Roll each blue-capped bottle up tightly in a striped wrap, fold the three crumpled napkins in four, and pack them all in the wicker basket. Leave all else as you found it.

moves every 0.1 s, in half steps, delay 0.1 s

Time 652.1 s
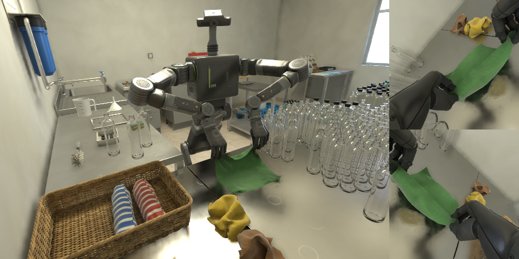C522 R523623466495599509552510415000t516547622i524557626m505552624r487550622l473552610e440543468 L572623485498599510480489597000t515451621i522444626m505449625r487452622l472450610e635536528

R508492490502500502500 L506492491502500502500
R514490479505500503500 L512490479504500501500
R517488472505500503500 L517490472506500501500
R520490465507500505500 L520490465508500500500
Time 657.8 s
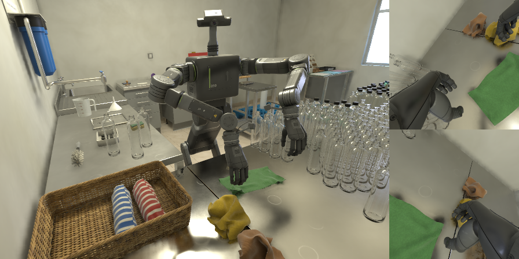C522 R538623426493597523529524407054t515513624i521581625m504581625r487582622l472584609e464539460 L597606450496598522484478596046t515484624i521422625m504422625r487422622l473420610e633529527

R507492517494538499500t500498500i500502500m500502500r500502500l500502500 L512412530489500498500
R508498521492538500500t500498500i500502500m500502500r500502500 L515416534491500498500
R511498522492538500500t500497500i500503500m500502500r500503500l500502500 L519416535489500498500
R515502524492538502500m500502500 L522418540489500498500
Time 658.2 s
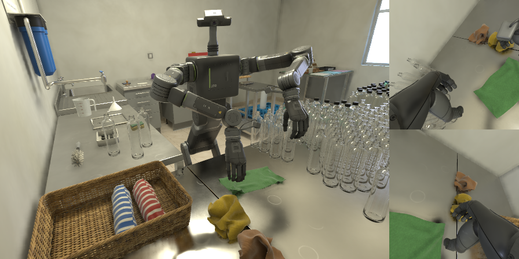C522 R539622429500598519503519402058t515510624i521583625m504584625r487584622l472586609e466538460 L599589456498599514484486598046t515484624i521422625m504422625r487422622l473420610e640519535

R517506525492538502500t500497500i500502500m500502500r500502500l500502500 L525420544490500500500e533464561
R520508529492538502500i500502500m500502500r500502500 L528422547489500498500e532466565
R522508530492538502500t500498500i500502500m500502500r500502500l500502500 L530426549489500498500e530470567
R524508530492538502500t500498500i500502500m500502500r500502500 L528430549489500498500e525478564
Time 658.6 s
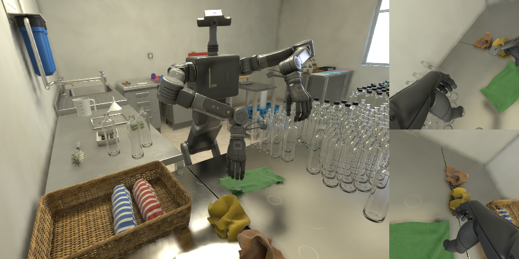C522 R543623433504599513477514404064t515507624i521586625m504586625r487587622l472589609e473541459 L605574464499600506483494598046t515484624i521422625m504422625r487422622l473420610e646512548

R524510528493538504500t500498500i500502500m500503500r500502500l500502499 L526436546492500500500e523482563
R524512530495538503500t500498500i500502500r500502500l500503499 L525444544494500499500
R526512527495538503500t500498500i500502500m500502500r500502500 L520454541
R524514526495538503500t500498500i500502500l499504499e561520510 L516462538
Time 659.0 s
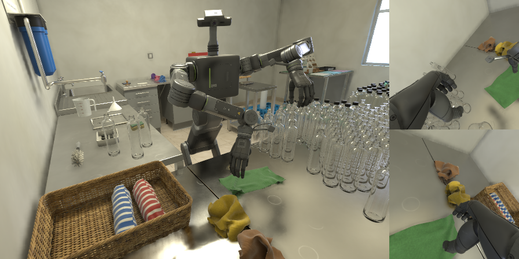C522 R548626439504600507452509413069t515505624i521589625m504589625r487589622l473589609e484544460 L610562473500600500483500599046t515484624i521422625m504422625r487422622l473420610e651508561

R524516526495538505500m500501500 L511468534
R524518526497538505500t500498500i500501500m500501500r500501500 L509472533500500500500
R523520524497536505500t500499500m500501500 L508476531
R523524522496538503500t500499500i500501500m500501500r501502500l500502499 L508478529
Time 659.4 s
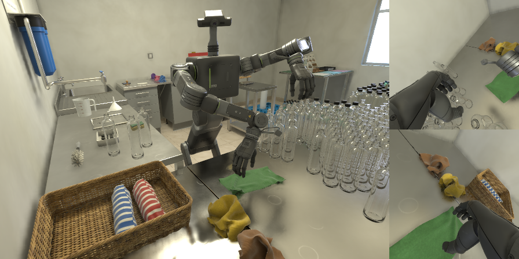C522 R553630443503600503430504428072t515503624i521590625m504590625r487590622l472592608e496549463 L613556480500600500483500599046t515484624i521422625m504422625r487422622l473420610e654508569

R523526522496538503500 L506480527
R523528522497538505500t500499500i500501500m500501500r500501500 L503482526
R521526522497534505500 L500486522
R518524519497530505500 L498490519
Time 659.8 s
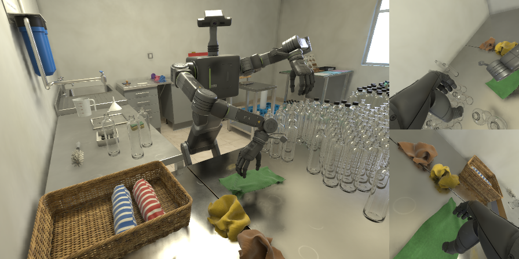C522 R558635448500600501414500449074t515503624i521591625m504591625r488592622l473591609e507556468 L615553485500600500483500599046t515484624i521422625m504422625r487422622l473420610e655508574

R515520513496524503500 L499494515
R510514510498518502500 L498496511
R505506505
R500502502500504500500
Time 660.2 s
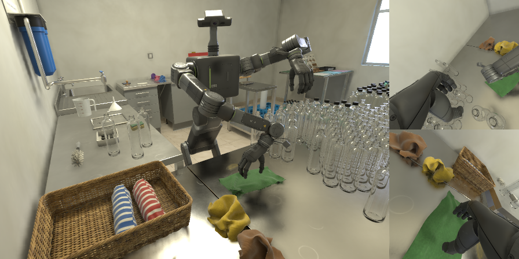C522 R561639450498600499407498463074t515502624i521591625m504591625r487592622l473591609e515561474 L615552487500600500483500599046t515484624i521422625m504422625r487422622l473420610e655508577

hold
hold
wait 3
R494498501 L494498501
R494498499
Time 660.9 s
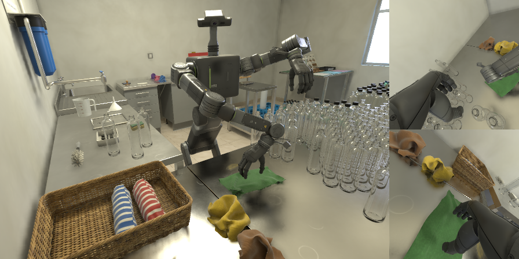C522 R562639450498600499407498464074t515502624i521591625m504591625r487592622l473591609e516562474 L615552487500600500483500599046t515484624i521422625m504422625r487422622l473420610e655508577

hold
hold
hold
R498500502
R498504502 L496496501
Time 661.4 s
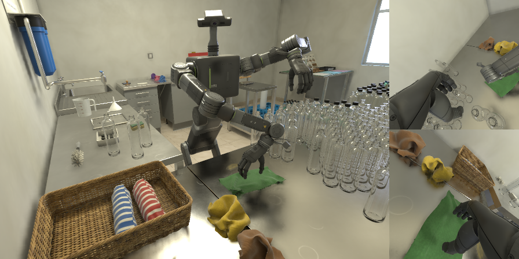C522 R561639450498600499407498464074t515502624i521591625m504591625r487592622l473591609e516562474 L615552487500600500483500599046t515484624i521422625m504422625r487422622l473420610e655508577

R496510503
R496512501
R496516501
R496518501e500518510
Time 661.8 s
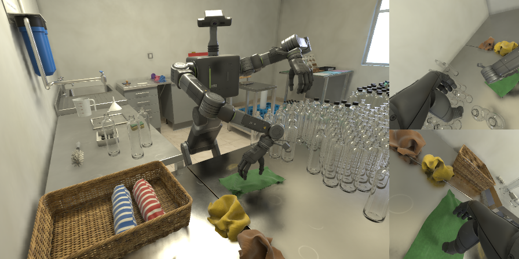C522 R561641450498600499407498464074t515502624i521591625m504591625r487592622l473591609e516563475 L615552487500600500483500599046t515484624i521422625m504422625r487422622l473420610e655508577

R496518503e500522512
R498516502e500518512
R498512502e500516510
R498508500t500501500i500499500r500499500l499501500e498516509
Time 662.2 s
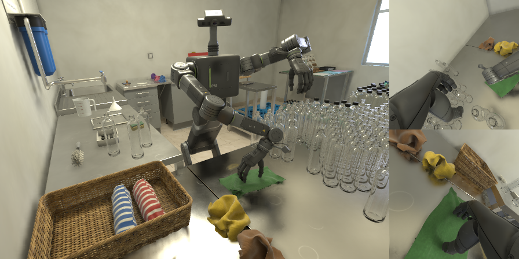C522 R561645450498600499407498464074t515502624i521591625m504591625r487592622l473591609e516567477 L615552487500600500483500599046t515484624i521422625m504422625r487422622l473420610e655508577

Rt500506500i500497500m500498500r500494500l500497501e497512507
Rt500502500i500498500r500498500l499500500
Rt501505500i500498500r500495500l500497500
Rt501513500i500493500m500496500r500495500l500497500
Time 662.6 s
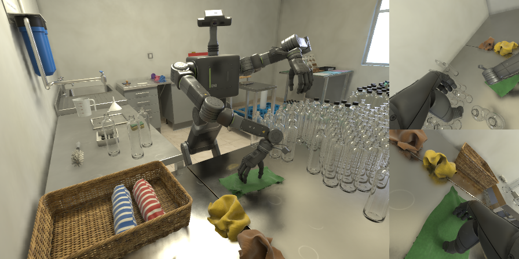C522 R561646450498600499407498464070t515505624i521589625m504590625r487588622l473589609e516569478 L615552487500600500483500599046t515484624i521422625m504422625r487422622l473420610e655508577

Rt501522499i500488500m500493500l500497500
Rt502529496i500484499m500490499r500496500l500497500
Rt500494500i500502500m500498500r500501500l500501500
Rt499484501i500505500m500500501r500500499l500499500
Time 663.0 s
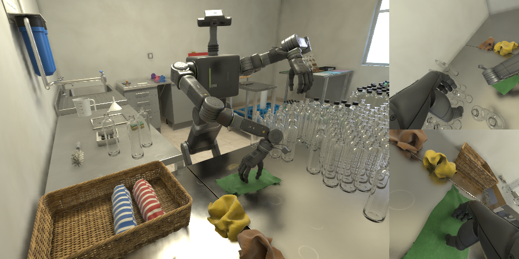C522 R561646450498600499407498464040t516525623i521577625m504583625r487583622l473585609e516569478 L615552487500600500483500599046t515484624i521422625m504422625r487422622l473420610e655508577

Ri500507501m500501501l500499500
Ri500499500m500498500r500497500l500497500
Ri500499500
Rt500502501i500498500m500497500l500498500
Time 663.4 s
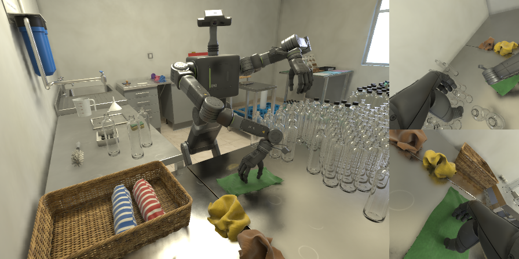C522 R561646450498600499407498464056t515511624i521582626m504582626r487583621l473584609e516569478 L614552487500600500483500599046t515484624i521422625m504422625r487422622l473420610e655508577

Rt501506500i500498500m500499500r500495500l500495500
Rt501515498i500493499m500497499r500495500
Rt500504500i500497500m500497500r500498500l500498500
R496500501498500502500t500503500i500497500m500497500r500496500l500496500
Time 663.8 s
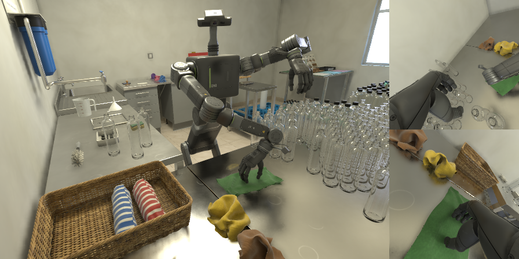C522 R561646450498600499407498464047t515517624i521578625m504579625r487577622l473579609e516569478 L615552487500600500483500599046t515484624i521422625m504422625r487422622l473420610e655508577

Rt501510499i500493500m500495500r500494500l500494500
Rt500499500i500499500m500500501r500498500l500498500
Rm500499500r500502500l500502500
Rt499493501
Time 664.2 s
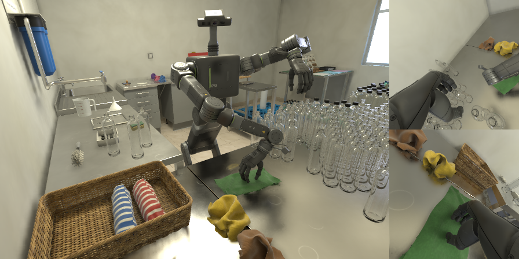C522 R561646450497600499407497464034t516524623i521572625m504575625r487572622l473574609e516569478 L615552487500600500483500599046t515484624i521422625m504422625r487422622l473420610e655508577

Rt499494501
hold
Rt500496501
Rt500495501i500502500m500502500r500502500l499502500
Rt500493500i500503500m500503500r500503500l499503500
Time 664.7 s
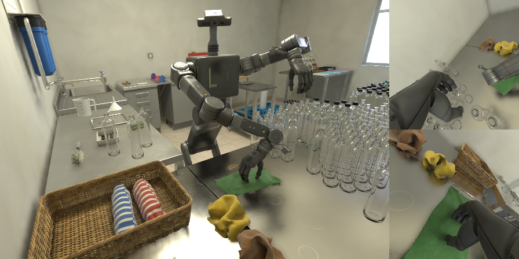C522 R561646450497600499407497464042t515518624i521575625m504575625r487576622l473577609e516569478 L615552487500600500483500599046t515484624i521422625m504422625r487422622l473420610e655508577

Rl500503500
Rt500495500i500501500
Rt500495500i500502500m500502500r500502500l500502500
Rt500494500i500503500m500503500r500503500l500503500
Rt501495500m500502500r500502500l500502500
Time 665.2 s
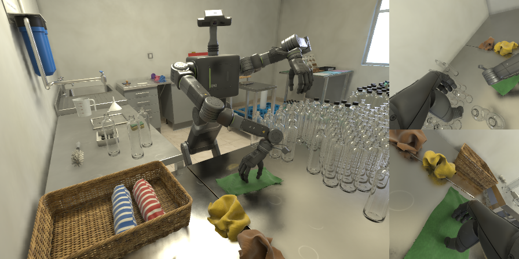C522 R561646450497600499407497464050t515513624i521578625m504578625r487579622l473581609e516569478 L615552487500600500483500599046t515484624i521422625m504422625r487422622l473420610e655508577

Rt501494500i500504500m500504500r500504500l500504500
Rt501495500
hold
Rt500496500i500503500m500503500r500503500l500502500
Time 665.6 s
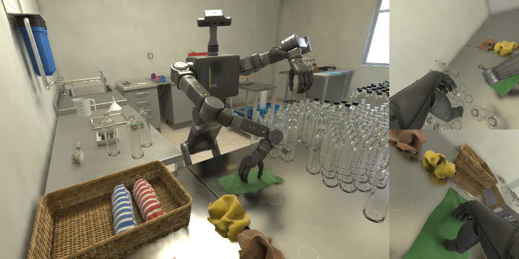C522 R561646450497600499407497464060t515507624i521582625m504583625r487583622l473586609e516569478 L615552487500600500483500599046t515484624i521422625m504422625r487422622l473420610e655508577

Ri500503500m500503500r500503500l500503500
Rt500497500i500503500r500503500
Rt501495500i500504500m500504500r500504500
Rl500502499
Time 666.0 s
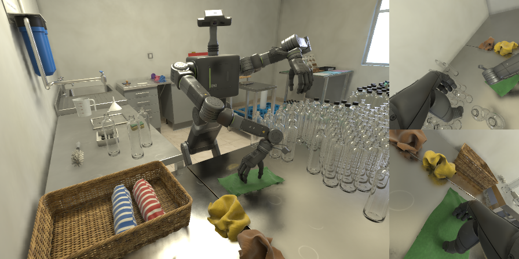C522 R561646450497600499407497464067t515504624i521586625m504586625r487587622l472589609e516569478 L615552487500600500483500599046t515484624i521422625m504422625r487422622l473420610e655508577

hold
Rt500497500i500503500m500503500r500503500l500504499
Rt500497500i500503500m500503500r500503500l500502500
Rl500501500
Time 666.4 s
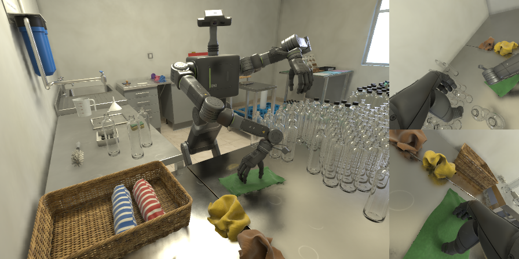C522 R561646450497600499407497464075t515500624i521590625m504590625r487591622l472593608e516569478 L615552487500600500483500599046t515484624i521422625m504422625r487422622l473420610e655508577

R498500502502500498500t500499500l500501500
R498502502503500493500t500501500
R496502501503500493500t500499500l500501500
R496500501503500493500t500506500i500497500m500498500r500494500l500496501
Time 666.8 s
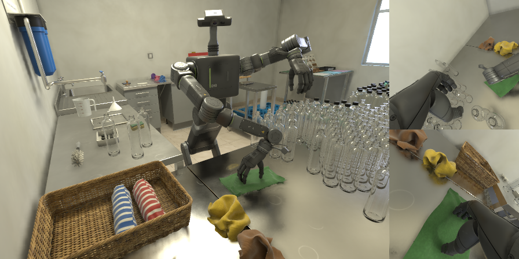C522 R561646450500600500407500464078t515499624i521591625m504592625r487592622l473593608e515569477 L615552487500600500483500599046t515484624i521422625m504422625r487422622l473420610e655508577

R498502500t500515501i500493500m500496500l500495501
Rt501525500i499488500m500493500r500495500l500496501
Rt501529497i499483499m500490500r500496500l500496500
Rt501520497i500485499m500490500r500493500l500493500
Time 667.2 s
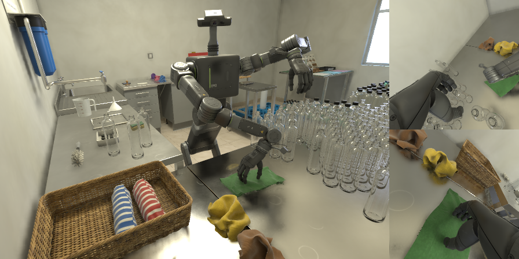C522 R561646450501600501407501464053t516517625i521584625m504586625r487586622l473588609e514569476 L614552487500600500483500599046t515484624i521422625m504422625r487422622l473420610e655508577

Ri500487499m500488500r500488500l500489500
Rt500501500m500490500r500488500l499490501
Rt499495500i500498500m500496500r500493500l500494500
R498500502501500496500t499492502i500502501m500500501r500498500l500498500
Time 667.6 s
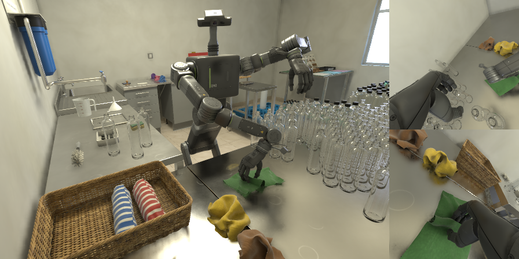C522 R561646450501600501407502464024t516531623i520568624m504572624r487573622l472575610e514569476 L615552487500600500483500599046t515484624i521422625m504422625r487422622l473420610e655508577

Rt499484502i500511501m500507501r500507500l500507500
Rt499492501i500505501m500502501r500503500l500503500
Rt500491500i501510501m500507501r500506500l500505499
Ri501508501m500506501
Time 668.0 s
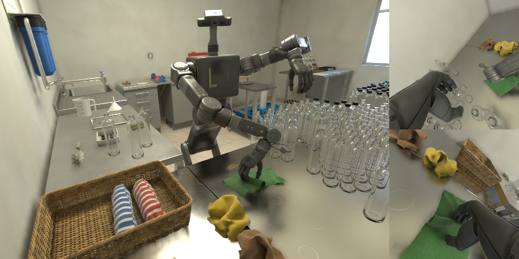C522 R561646450503600501407503464041t515519624i520574625m504575625r487576622l473578610e513569476 L615552487500600500483500599046t515484624i521422625m504422625r487422622l473420610e655508577

Ri501509500m500506501l500503500
Ri500507500m500504501
Ri500505500
hold
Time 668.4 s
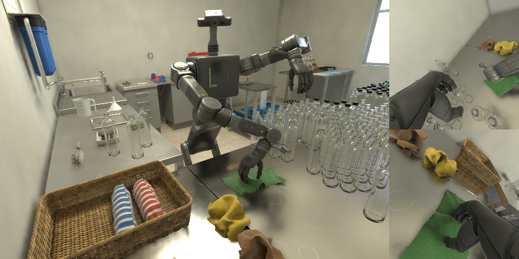C522 R561646450503600501407503464052t515514624i521582625m504580625r487580622l473582609e513569476 L615552487500600500483500599046t515484624i521422625m504422625r487422622l473420610e655508577

Ri500501500
hold
R500504502i501500500
R503504504i501499500m500501501
R505504505
R507504505i500498500
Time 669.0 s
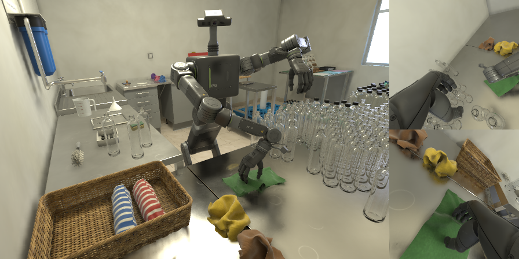C522 R561646450502600501407502464053t515514624i522582625m504581625r487580622l473582609e513569476 L614552487500600500483500599046t515484624i521422625m504422625r487422622l473420610e655508577

R509504506
R509504506i500498501m500499501
R509504506
R507504507i500498500
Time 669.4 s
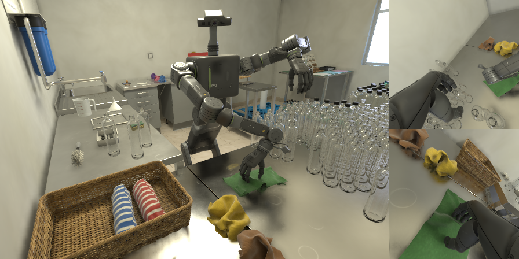C522 R563646451502600501407502464052t515514624i521581626m504581625r487580622l473582609e515569477 L615552487500600500483500599046t515484624i521422625m504422625r487422622l473420610e655508577

R507504507500498500500m500498500
R503504504498498502500t500501500i499497499r500499500
R500504502498500502500t500503500r500495500l500495500
Rt500501500i500499500r500498500l500498500
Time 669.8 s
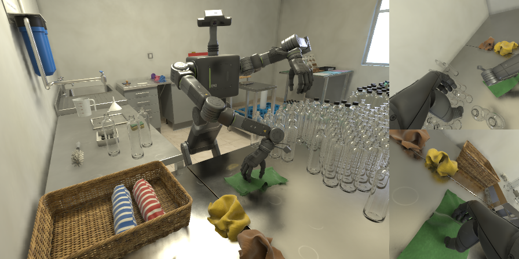C522 R564646451500600500407500463050t515514624i521578625m504579625r487579622l473582609e517569479 L615552487500600500483500599046t515484624i521422625m504422625r487422622l473420610e655508577

Rt500503500i500499500m500499500r500497500l500497500
Rt500510499i500495500m500497500r500497500l500496500
Rt501519497i500490499m500494499r500496500
R498502502t502527493i500485497m500491498r500496500l500496500
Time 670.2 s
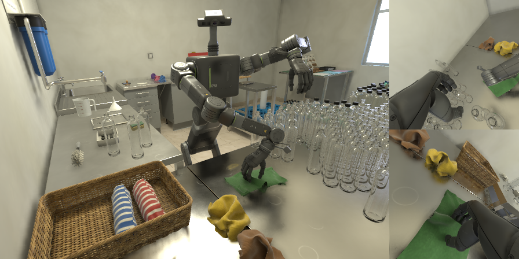C522 R564646451500600500407500464040t515521624i521575625m504577625r487575622l473576609e518569479 L615552487500600500483500599046t515484624i521422625m504422625r487422622l473420610e655508577

Rt502522494i500486497m500491499r500495500l500496500
Rt501510498i500492499m500493500r500494500l500494500
Rt499498502i500498501r500494500l500494500
Rt499493503i500502501m500499501r500497500l500497500
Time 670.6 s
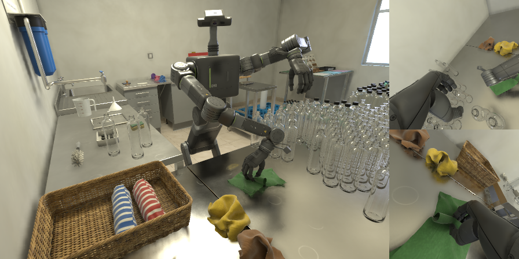C522 R564647452500600500407500464005t517544619i521561623m504567624r487568622l473570609e518569479 L615552487500600500483500599046t515484624i521422625m504422625r487422622l473420610e655508577

R498500500500500500500t499487504i500506502m500502501r500502500l500501500
Rt499484504i500509502m500504502r500505500l500505500
Rt499486503i500509502m500505502r500505500
Rt499489501i500509501m500504501
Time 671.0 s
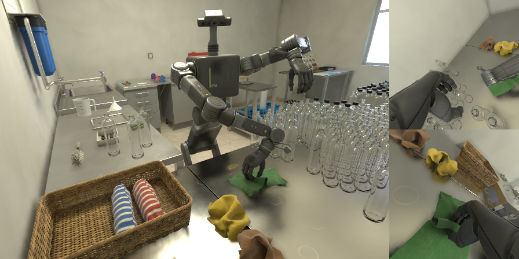C522 R565646452500600500407500464023t516529623i521566625m504568625r487570622l473571609e518569479 L615552487500600500483500599046t515484624i521422625m504422625r487422622l473420610e655508577

Rt499492501m500503501
Ri501505501m500503501
Rt500499501i501503501m500501501r500498500
Rt501505500i500499500m500499500r500495500l500495500
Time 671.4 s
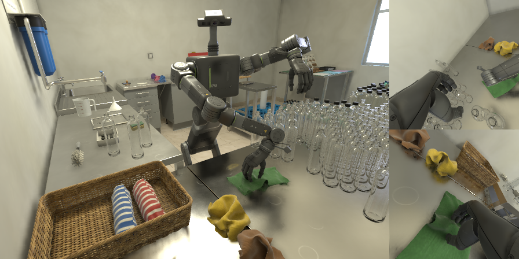C522 R564646451500600500407500464036t515521624i521572625m504571625r487572622l473573609e518569479 L615552487500600500483500599046t515484624i521422625m504422625r487422622l473420610e655508577

Rt501514498i500494499m500496499r500495500
Rt502521495i500490498m500494499r500496500
Ri500491498m500494499r500497500l500497500
Rt501511496i500493498m500495499r500496500l500496500
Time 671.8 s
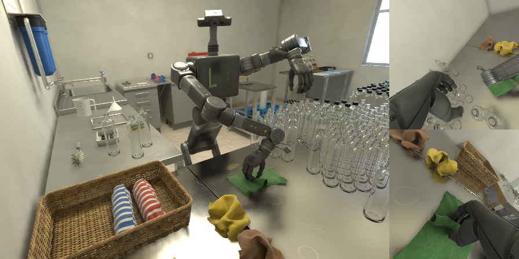C522 R564647451500600500407500464013t516537622i521564624m504566624r487566622l473568609e518569479 L615552487500600500483500599046t515484624i521422625m504422625r487422622l473420610e655508577

Rt500502500i500497500
Rt499496502i500500501m500499501r500497500l500497500
Rt499493503i500502501r500498500l500498500
Rt499494502i500502501r500497500l500497500
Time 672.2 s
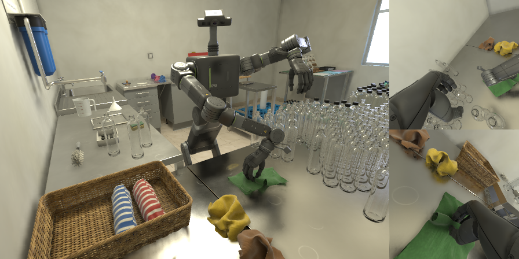C522 R564647451500600500407500464007t516540621i521561624m504563624r487562622l473564609e518569479 L615552487500600500483500599046t515484624i521422625m504422625r487422622l473420610e655508577

Rt499495502i500502501
Rt499496501i500502501
Rr500499500
Rt500497501l500499500
Ri500502501
hold
R500502502t500497501i500503501m500501501r500501500l499501500
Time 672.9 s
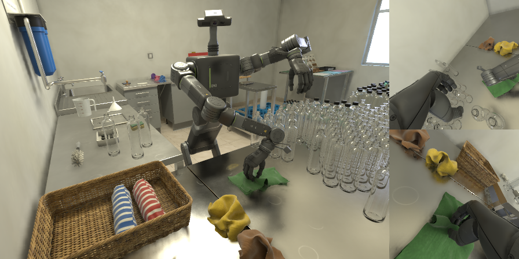C522 R564646452500600500407500464013t515534623i521562625m504563625r487559622l473561609e518569479 L615552487500600500483500599046t515484624i521422625m504422625r487422622l473420610e655508577

R505502505502500498500t500496501r500503500l499503500
R507502507501500496500t500490501i500508501m500506501r500509500l500508500
R507502505503500493500t500496500i500503500m500502500r500505500l500505500
R505504505t500493500i500506500m500506500r500508500l500508500
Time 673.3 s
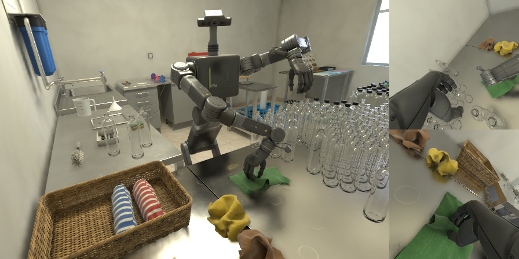C522 R566646452502600500407502464023t515528624i521566625m504566625r487565622l473566609e519569480 L615552487500600500483500599046t515484624i521422625m504422625r487422622l473420610e655508577

R505504503501500496500t500499500i500503500m500504500r500503500l500503500
R505504505t500494500i500508500m500508500r500506500l500507500
R505504505t500498500i500505500r500502500l500502500
R505504505t500493500i501509500m500510500r500506500l500507500
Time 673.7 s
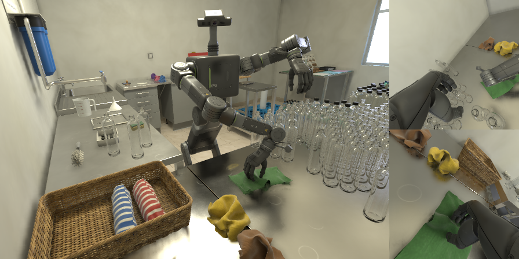C522 R567646453504600501407504464033t515524624i521572625m504572625r487571622l473573610e519569480 L615552487500600500483500599046t515484624i521422625m504422625r487422622l473420610e655508577

R505504503t500490500i501513500m500514500r500510500l500509500
R503504504500500500500i500513500m500513500
R498504502498500502500i500511500m500510500 L496498501
R496504503499500506500m500505501
